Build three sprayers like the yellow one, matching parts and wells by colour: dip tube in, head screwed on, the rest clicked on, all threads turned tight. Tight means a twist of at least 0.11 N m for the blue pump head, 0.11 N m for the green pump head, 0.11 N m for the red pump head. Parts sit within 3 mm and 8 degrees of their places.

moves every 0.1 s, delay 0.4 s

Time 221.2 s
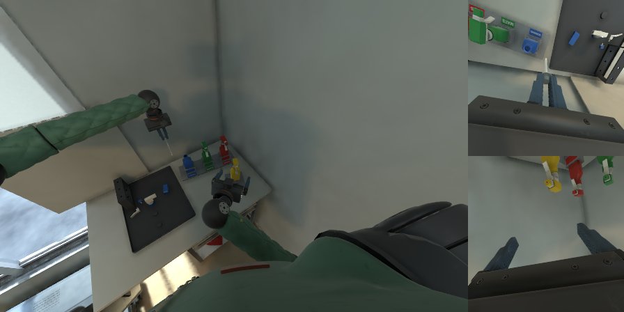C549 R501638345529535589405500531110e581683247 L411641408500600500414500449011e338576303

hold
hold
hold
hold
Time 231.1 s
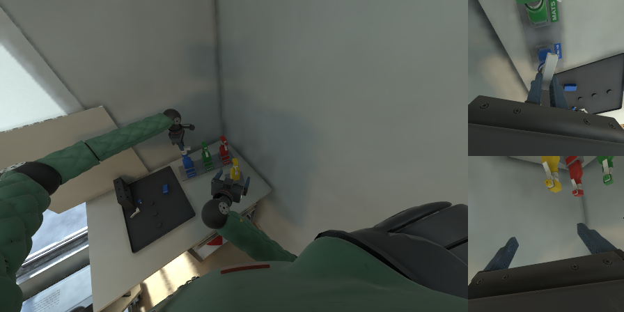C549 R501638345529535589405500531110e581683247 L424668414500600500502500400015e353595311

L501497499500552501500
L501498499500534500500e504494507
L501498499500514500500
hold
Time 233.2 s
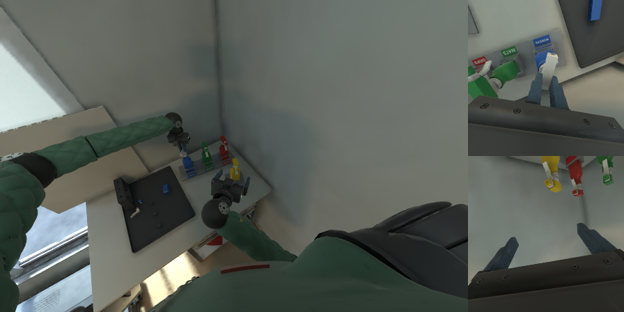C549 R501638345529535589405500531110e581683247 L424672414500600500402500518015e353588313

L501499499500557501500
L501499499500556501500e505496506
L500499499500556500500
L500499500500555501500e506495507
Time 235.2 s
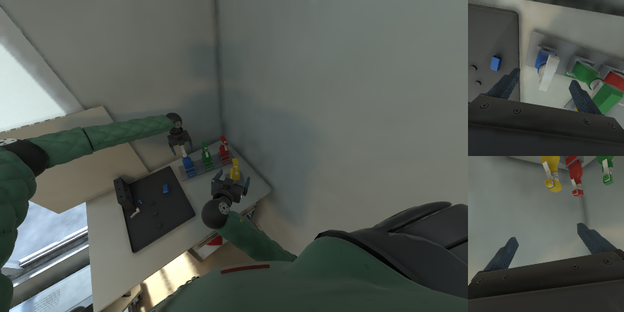C549 R501638345529535589405500531110e581683247 L424673414500600500584500555103e353578317

L501498499500445500500e505508502
L501499499500444500500
L501498500500444500500
L501499499500444500500e505510501
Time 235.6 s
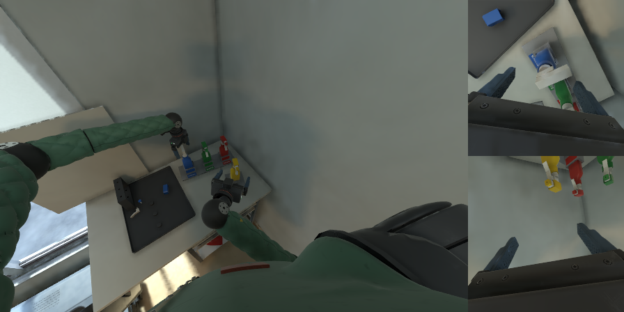C549 R501638345529535589405500531110e581683247 L424673414500600500521500598108e353581316

L502499499500444500500
L502498499500445500460
L502499499500444500460e505511501
L500498499500445501460
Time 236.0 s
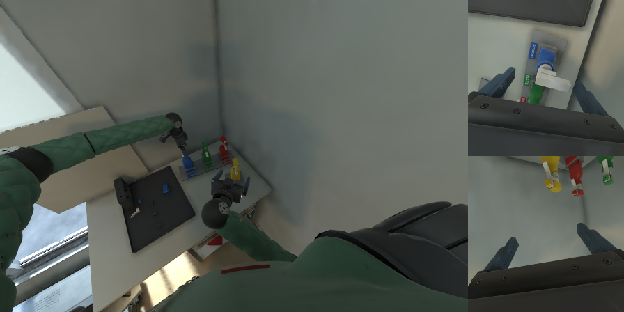C549 R501638345529535589405500531110e581683247 L424673414500600500445500584108e352584315

L501498499500444501460
L502499499500448500460e505511499
L501499499500466500460
L501498499500489500460
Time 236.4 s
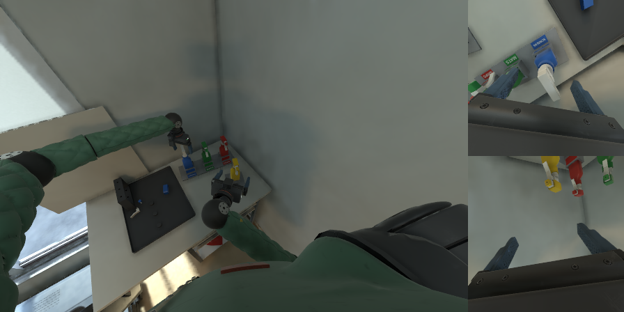C549 R501638345529535589405500531110e581683247 L424673414500600500402500521087e353587314

L501499499500519500463
L501499499500542500500
L501498499500554500500e504492507
L501498499500556500500
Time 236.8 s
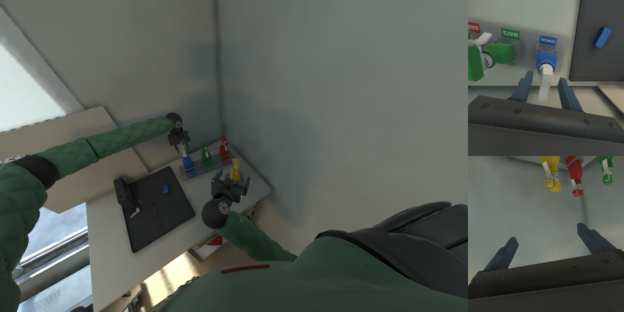C549 R501638345529535589405500531110e581683247 L424673414500600500407500463036e353590313

L501498500500555500500e504491507
L501499499500555500500
L501498499500556500500
L501498499500555500500e505493507
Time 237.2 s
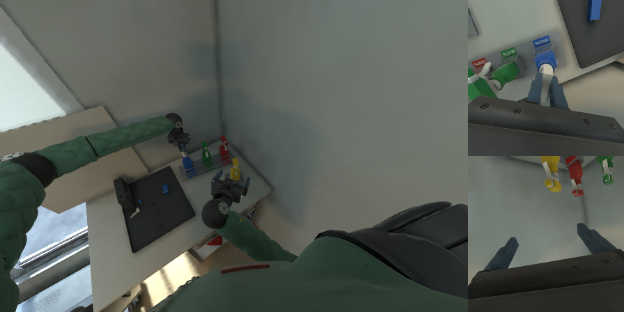C549 R501638345529535589405500531110e581683247 L424673414500600500402500520015e353588314

L501498499500557501500
L501498499500556501500
L501498499500556500500e505495506
L501498499500556500500
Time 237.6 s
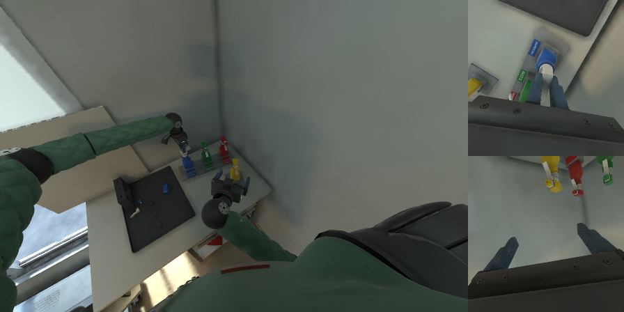C549 R501638345529535589405500531110e581683247 L424673414500600500444500583015e352585315

L501498499500556500500
L501499499500556501500e505497505
L500498499501555500500
L501498499500552500500e504495504
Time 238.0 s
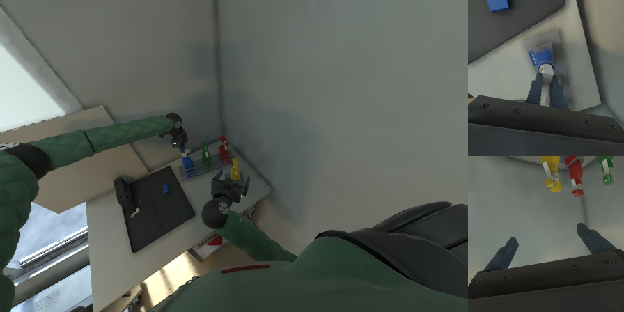C549 R501638345529535589405500531110e581683247 L424673414500600500519500598015e353581316

L501498499500534500500
L501498500500514501500
hold
hold
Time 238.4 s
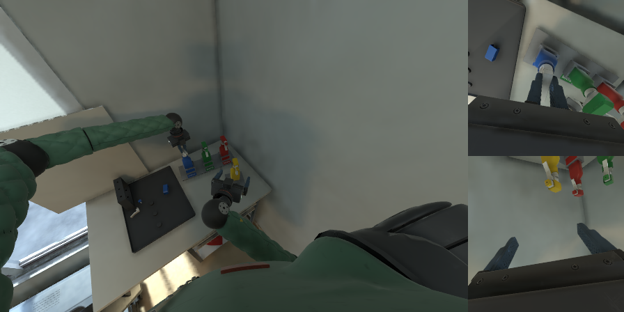C549 R501638345529535589405500531110e581683247 L424673414500600500583500556015e353579317

hold
hold
hold
hold
hold
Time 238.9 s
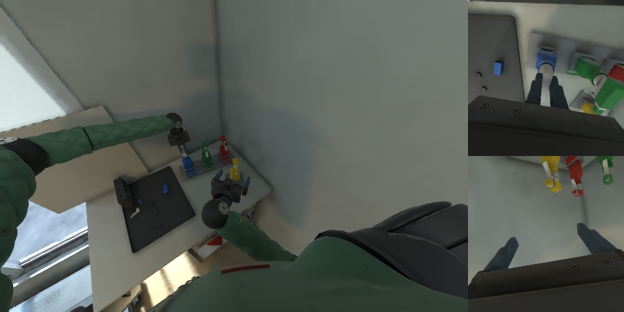C549 R501638345529535589405500531110e581683247 L424673414500600499593500538015e353578317

L501499499501500500537
hold
hold
L501498499
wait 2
L501498499500488501540
L501498499500468501540
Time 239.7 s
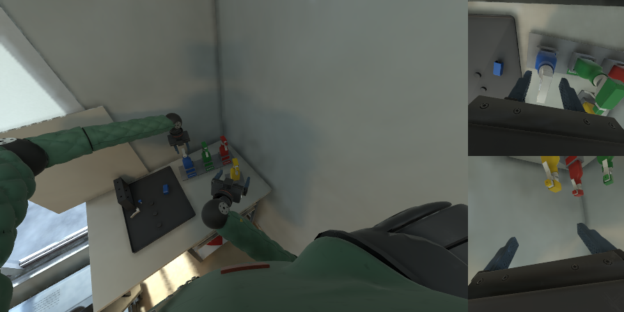C549 R501638345529535589405500531110e581683247 L424674414500600500593500538052e353578317

L501499499500451500535e504508501
L501499499500445500500
L501498499500445500500
L501498499500445500500e504509501
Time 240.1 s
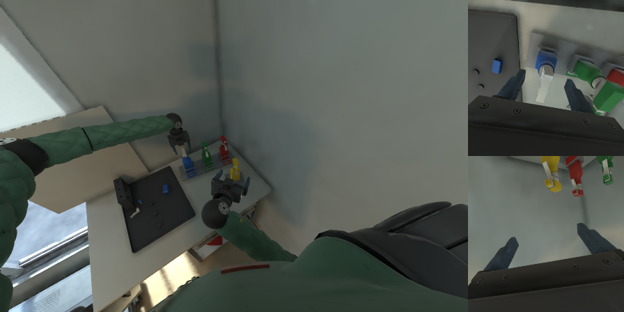C549 R501638345529535589405500531110e581683247 L424673414500600500588500548084e353578317

L501498499500444500500
L502498499500445500500e505508502
L502499499500445500500
L501498499500444501500
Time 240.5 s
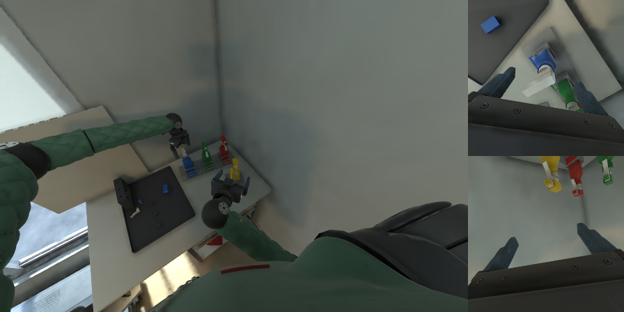C549 R501638345529535589405500531110e581683247 L424674414500600500530500595108e353581316

L501498499500444501500e505510501
L501499499500444500500
L501498500501444500460e505509501
L501499499500445500460
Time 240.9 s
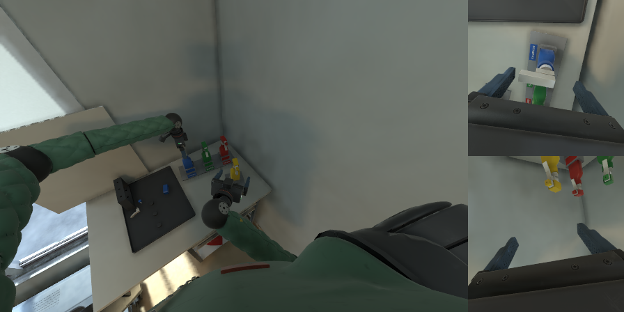C549 R501638345529535589405500531110e581683247 L424673414500600500455500589108e352583315

L502498499500444500460
L502499498500444500460e505511500
L501498499500456500460
L501498500500478500460
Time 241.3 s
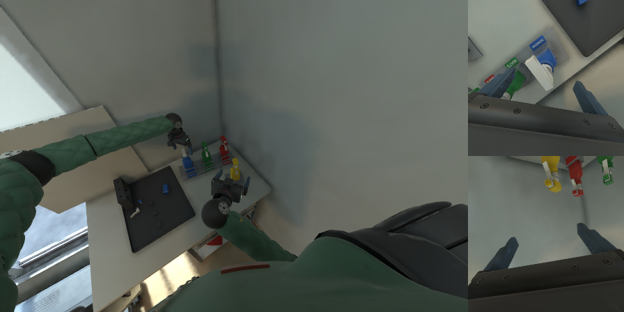C549 R501638345529535589405500531110e581683247 L424673414500600500405500531105e353587314

L501499499500505500460
L501499499500532500467
L501498499500549500500e503492506
L501499499500555500500
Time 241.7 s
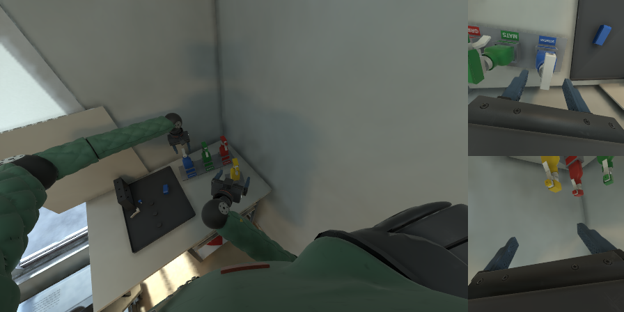C549 R501638345529535589405500531110e581683247 L424673414500600500407500464054e353590313

L501499499500556500500
L501499499500556500500e504493506
L501499499500556501500
L501499499500556501500
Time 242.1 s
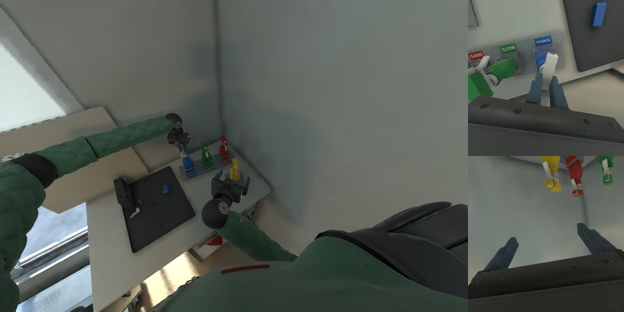C549 R501638345529535589405500531110e581683247 L424673414500600500400500509015e353589313

L501499499500556501500e505494506
L500499499500556500500
L500499499500555501500
L501499499500556501500e505495506
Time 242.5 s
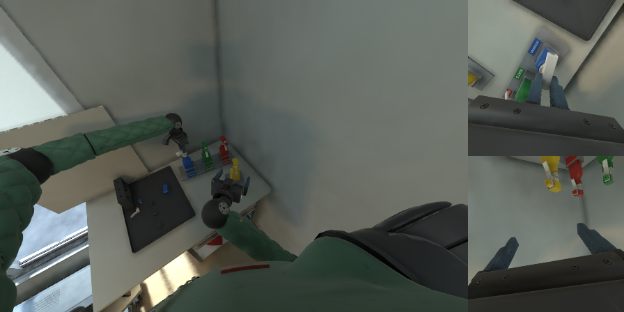C549 R501638345529535589405500531110e581683247 L424673414500600500437500577015e352585315

L501499499500556501500
L501499499500555501500
L500499499500555501500e505495506
L500498499500556501500
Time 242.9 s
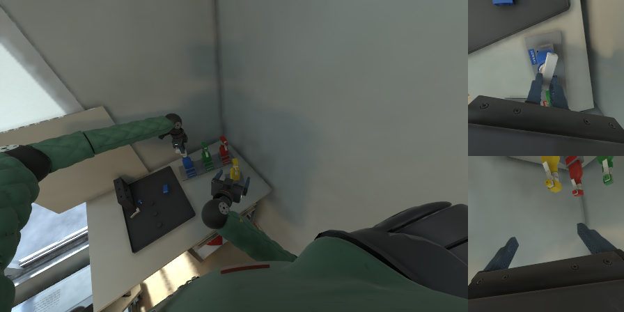C549 R501638345529535589405500531110e581683247 L424674414500600500510500599015e352582315

L500498499500543501537
L501498499500524501500
hold
hold
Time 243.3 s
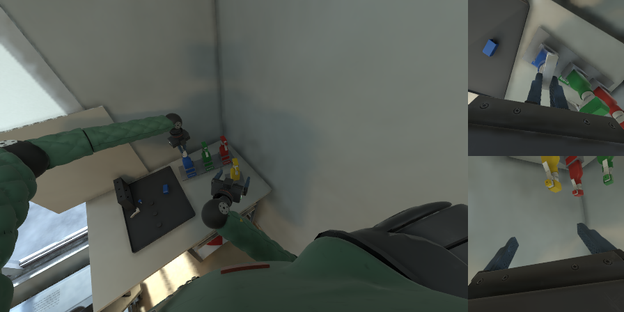C549 R501638345529535589405500531110e581683247 L424674414500600500577500564015e353579316

L501499499
hold
L501499499500488500540e505501504
L501498499500467500540
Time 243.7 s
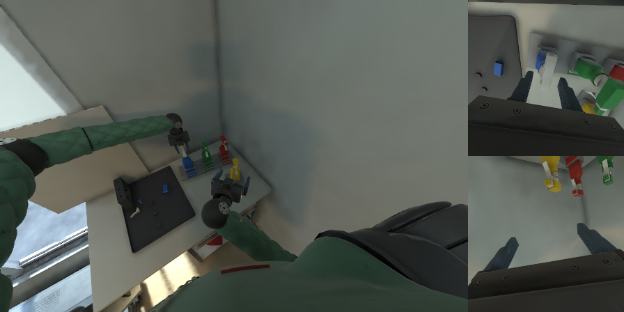C549 R501638345529535589405500531110e581683247 L424673414500600500593500537052e353578317

L501498500500451500535
L501499499500445500500e505510502
L501498499501445500500
L501498499501445500500
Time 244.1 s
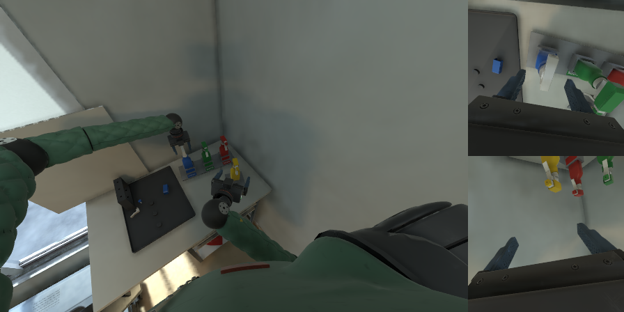C549 R501638345529535589405500531110e581683247 L424674414500600500588500547084e353578317

L501499499500444500500e505510501
L502498499500445500500
L502498499500444500500
L501499499500445500500e505509502
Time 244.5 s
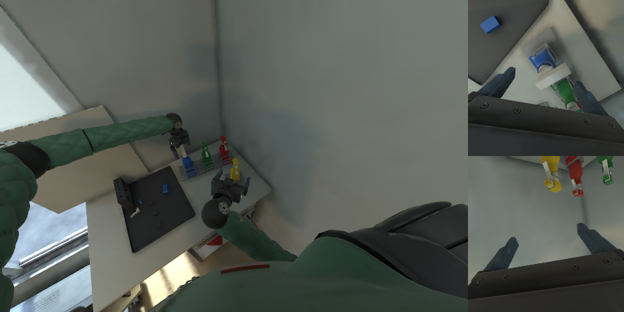C549 R501638345529535589405500531110e581683247 L424674414500600500531500595108e352580316

L501498500500445500500
L501498499500444500500
L501499498500444500460e505512500
L501498499500444500460
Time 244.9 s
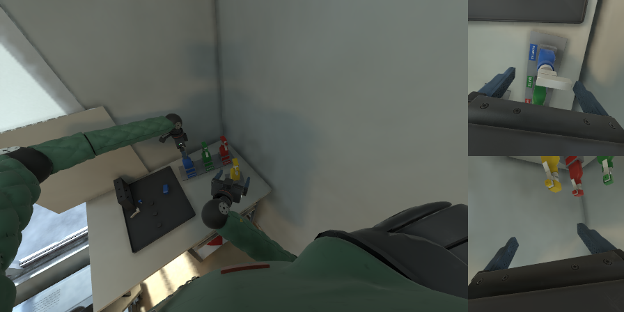C549 R501638345529535589405500531110e581683247 L424674414500600500454500589108e352584315

L502498499500444500460e506510502
L502499499500445500460
L501499500500456500460
L501499499500477500460
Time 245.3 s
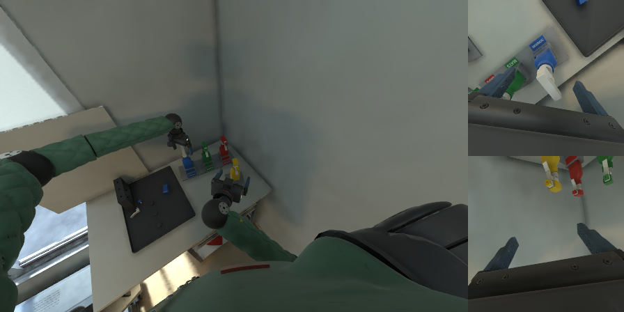C549 R501638345529535589405500531110e581683247 L424674414500600500405500530108e352587314

L501498499500505500467
L501498499500531500500e504494506
L501498499500547500500
L501498499500552501500
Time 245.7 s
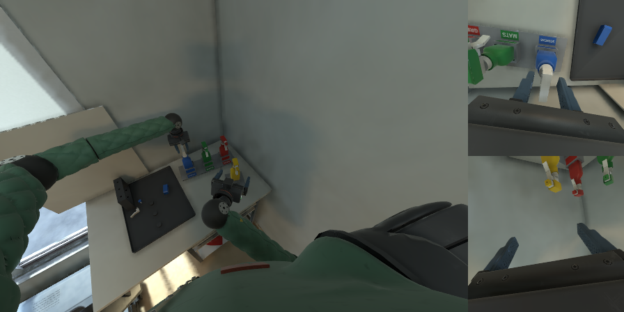C549 R501638345529535589405500531110e581683247 L424674414500600500407500464032e353590313

L501499499500553501500e505493507
L501499499500553501500
L501498499500553500500
L501498499500553500500e505494507
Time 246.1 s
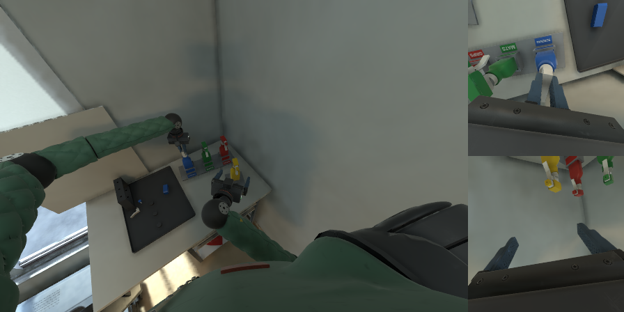C549 R501638345529535589405500531110e581683247 L424674414501600500400501508015e353588313

L500498499500553501500
L501499499500552501500
L501499499500553501500e505495506
L501498499500554501500
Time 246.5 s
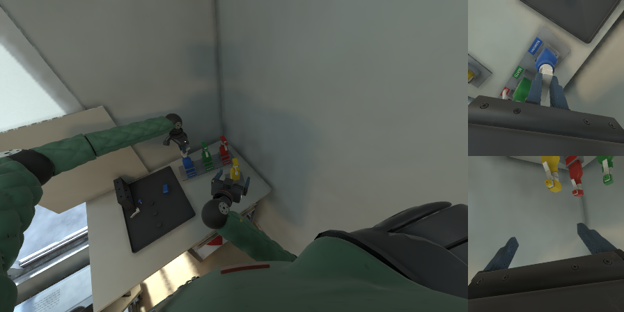C549 R501638345529535589405500531110e581683247 L424674414501600500432500573015e352586314

L501498499500554500500
L501499499500552500500e506496507
L500498499500552501500
L501498499500553501500
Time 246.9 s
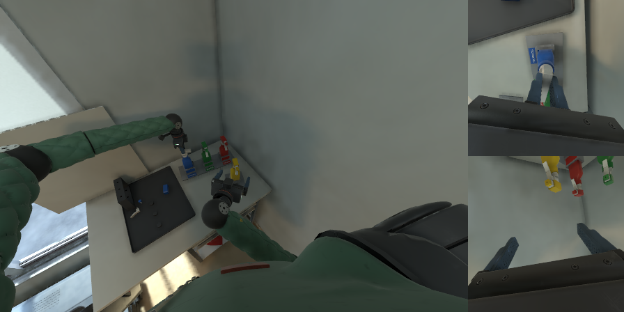C549 R501638345529535589405500531110e581683247 L424674414500600500500500600015e352582315

L501499499500548501500e505497505
L500498500500540500500
L500498500500527501500
L500498500500515501500
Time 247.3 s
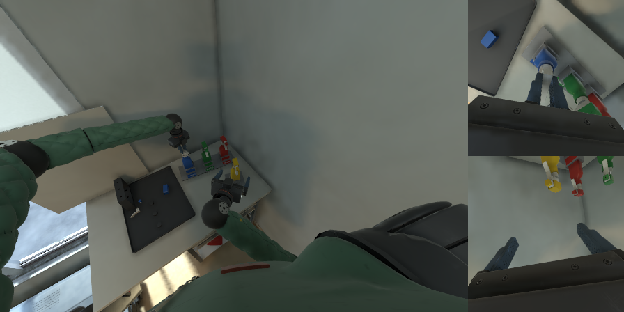C549 R501638345529535589405500531110e581683247 L424674414500600500567500574015e353579316

hold
hold
L501498499501506500500
L501498499501509500500
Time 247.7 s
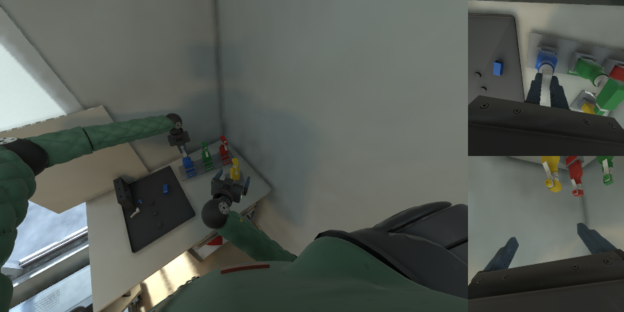C549 R501637345529535589405500531110e581683247 L424674414500600499593500536016e353578317

L501498499500511500500
L501499500500512500500
hold
hold
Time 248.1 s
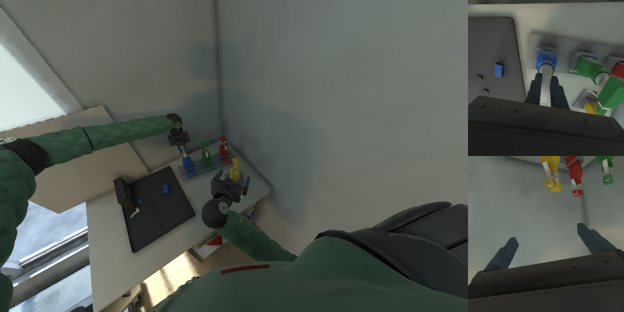C549 R501638345529536589405500531110e581683247 L424674414500600500595500533017e353578317

hold
L501499499500504501521
hold
hold
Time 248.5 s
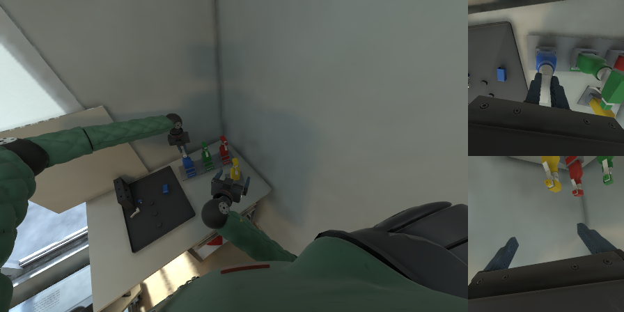C549 R501638345529535589405500531110e581683247 L424674414500600500597500524018e353578317

hold
L501498499
hold
L500489498500500500500
L499475496501498500500e497487501
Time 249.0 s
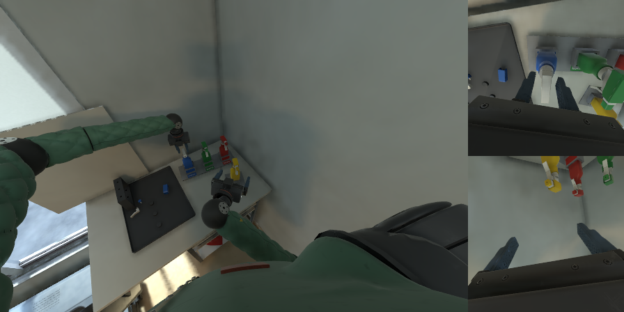C549 R501638345529535589405500531110e581683247 L424674414500600500597500522039e353578317

L492467489501495501500e488483493
L484471478501492502500e480487484
L475485467501490502462e474493476
L468497460501488502500e470496469
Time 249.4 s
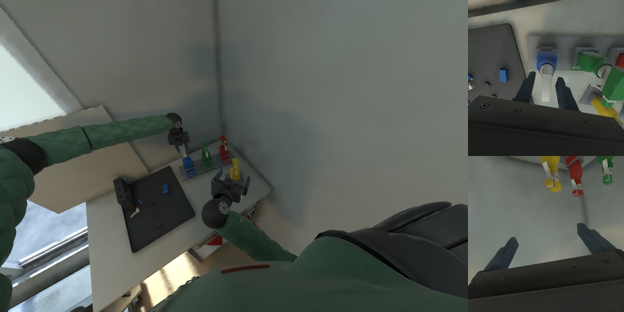C549 R501638345529536589405500531110e581683247 L424672413500600500598500522039e353577317

L464506456501487502500e469502464
L464513454501487502500e471505463
L465517456502487502500e474505464
L467518458502488502500
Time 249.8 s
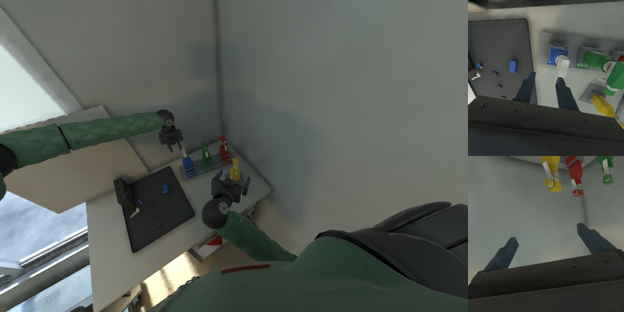C549 R501638345529535589405500531110e581683247 L416663404497600502594502533035e343570310

L468520458501488502500
L468522459501487502500
L467523460502487502500
L468525459502488502500
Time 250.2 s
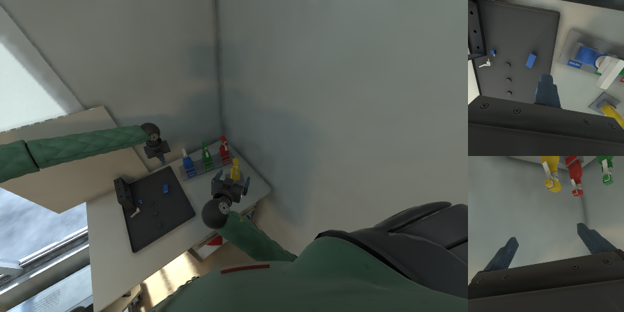C549 R501638345529535589405500531110e582683247 L401669387494600504587503550000e331571295

L467527459502488502500e485507465
L468528460503487502500e487507466
L469527463503487501500e489507468
L470529463503488501500
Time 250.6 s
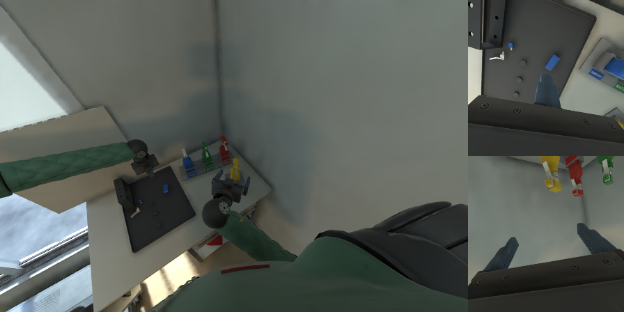C549 R501638345529535589405500531110e582683247 L387679371491599505576504564000e321574279

L472529466502489502500
L474529470502489502500
L479527476502490501500
L484526483502492501500
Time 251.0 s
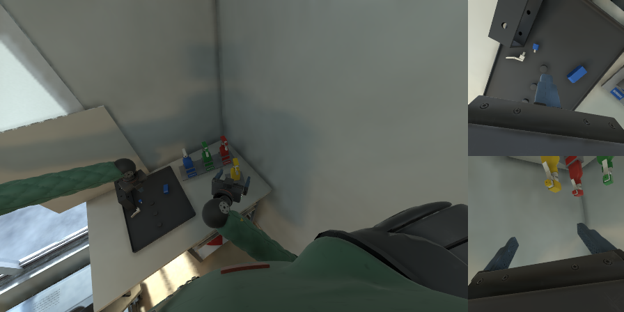C549 R501638346529535589405500531110e582683248 L373691355488599507563502577000e315576264

L491518490502495501500
hold
hold
L501498500
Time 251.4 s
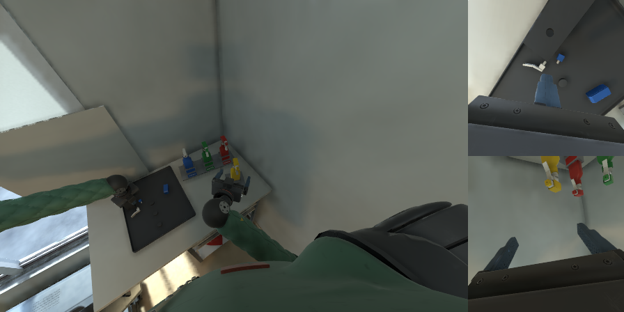C549 R501638346529535589405500531110e582683248 L363703345486599508551501586000e312580253

hold
L500505500
L499516500
L498524501
L498524502
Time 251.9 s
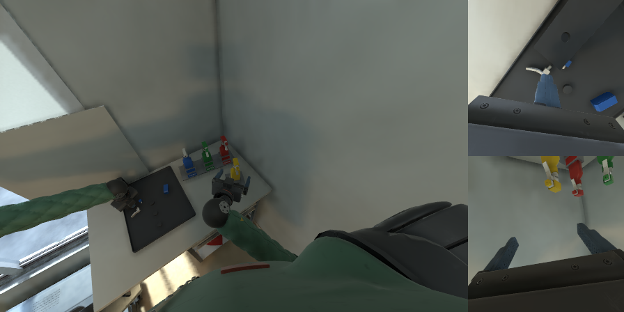C549 R502638346529535589405500531110e582683248 L361707343485598509549500587000e312582251

L498519502e506510511
L499513500e504505509
L500506500
hold
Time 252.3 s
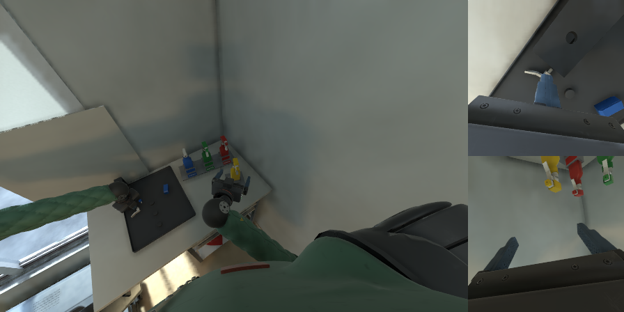C549 R501638346529535589405500531110e582683248 L360713344485598509549500587000e313585253

hold
hold
hold
L505500493
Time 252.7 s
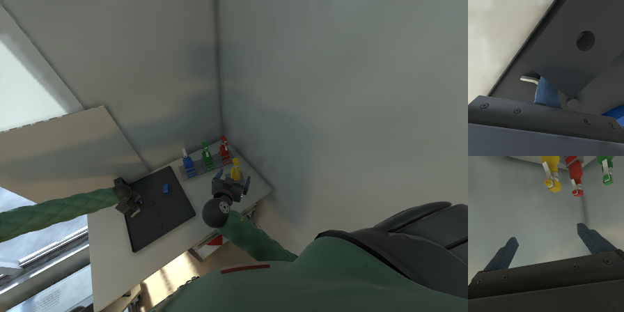C549 R502638346529535589405500531110e582683248 L359719344485598509549500587000e315587255

L508500487
L509500483
L509500483
L509500483
